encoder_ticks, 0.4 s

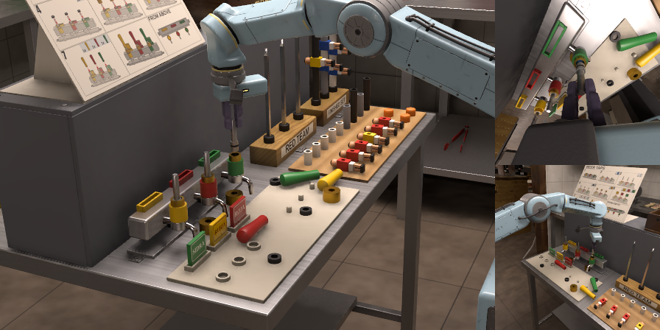R joints 8 64 -5 41 -22 89 3, 755 -115 172, 0 -1 -100, -65 -76 1, 11. Torso joints 575. Base. Camera 8 1260 741, 42 -82 -39, -89 -44 -4
2136,2775,1992,2518,1796,3062,2083,11,575,0,0,2048

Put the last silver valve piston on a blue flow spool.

2135,2778,1993,2527,1801,3047,2091,7,575,0,0,2048
